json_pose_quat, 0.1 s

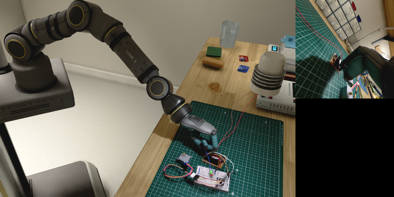R 458 -547 25, 4 -41 -91, 55 -75 36, 0, tips 18 37 68, 15 39 104, 5 37 63. Camera 117 -951 559, 31 76 -58, 93 -38 0
{"arm": {"position": [0.458, -0.547, 0.025], "rotation": [0.206, 0.935, 0.287, -0.040], "gripper": 0.000, "thumb": [0.018, 0.037, 0.068], "index": [0.015, 0.039, 0.104], "middle": [0.005, 0.037, 0.063]}}

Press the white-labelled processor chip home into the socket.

{"arm": {"position": [0.451, -0.542, 0.027], "rotation": [0.282, 0.920, 0.274, -0.014], "index": [0.014, 0.040, 0.105]}}
